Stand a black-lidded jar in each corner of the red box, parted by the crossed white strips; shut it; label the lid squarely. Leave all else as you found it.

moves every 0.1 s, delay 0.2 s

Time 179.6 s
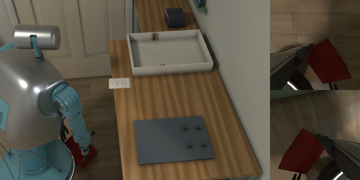C548 R410973548444554563529584454028t556604575i527643597m506651606e430861498 L391973564570553451548415477028t555396574i526356597m505350605e340861581

R496505492504501495500 L493505494504500496500m500498498
R493506492504500496500m498500499 L494505492504500496500m498497497
R494506494504500497500m499500500 L495505495504500497500m498497497
R497504496503500497500m500499500e496499509 L497504498503500498500m499498498e509500492
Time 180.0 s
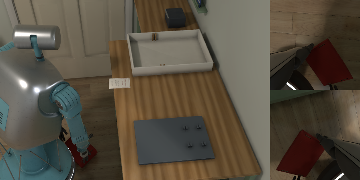C548 R408975545448553567533585458028t556604575i527643597m505650607e427861497 L389974562573552454544414472028t555396574i526356597m506349604e340861578

R499503497502500498500m500505494e497499509 L498503499502500499500e510498491
Re498498507 L499501499501500499500e508498492
R499501499500500500500 Le504499495
Le503499497
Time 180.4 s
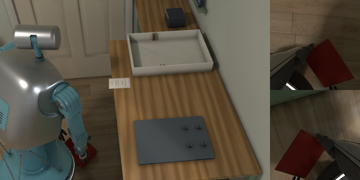C548 R408976544449553568535585461028t556604575i527643597m504650606e426861499 L388976562573552456542415469029t555396574i526356597m504347602e342861575

R500500500m500499500
hold
hold
Rm500505494
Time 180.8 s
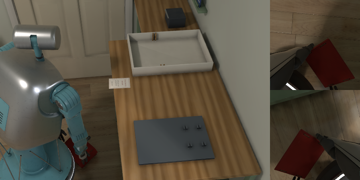C548 R407976544449553568535585461027t556604575i527643597m504648608e426861499 L388976561574552456542414470029t555396574i526356597m504347602e342861574

Rm500506493
hold
L500500501
hold
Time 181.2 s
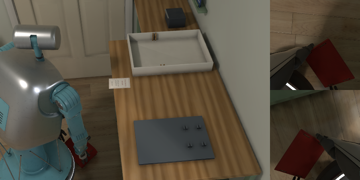C548 R407976544449553568535585461028t556604575i527643597m504650606e426861499 L388976561574552456542414470029t555396574i526356597m504347602e342861574

Rm500499500
Rm500503496
hold
hold
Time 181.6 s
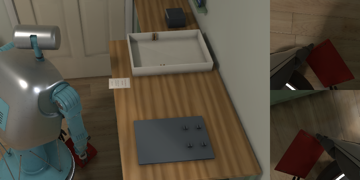C548 R408976544449553568535585460027t556604575i527643597m504648608e426861499 L388976562574552456542414470029t555396574i526356597m504347602e342861575

L501500500
R499500501
R498500502 L502500499
R498500502501500500500 L502500498
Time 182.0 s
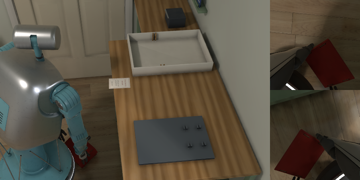C548 R407976544449553568535585460028t556604575i527643597m504650606e426861499 L388976562574552456542414470029t555396574i526356597m504347602e342861575

R498500502 L503500497
R497500503 L503500497
R496500504501500501500 L503500497499500499500e506499495
R496500504m500503496e494500505 L503500497e507499495
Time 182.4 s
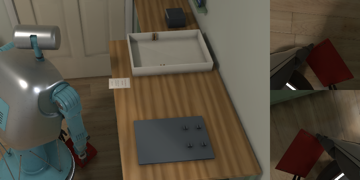C548 R406976545449552568535585461028t556604575i527643597m505651605e425861500 L389976561574552456542414470029t555396574i526356597m504347602e343861574

R496499504m500503496e493499506 L503499496e507499496
R496498503e493498505 L503499496e506498497
R496499503m499501497e495499503 L503499497i501499499e504499498
R497499502501500502500m499501498e497500503 Li501499499m498503504e503500499
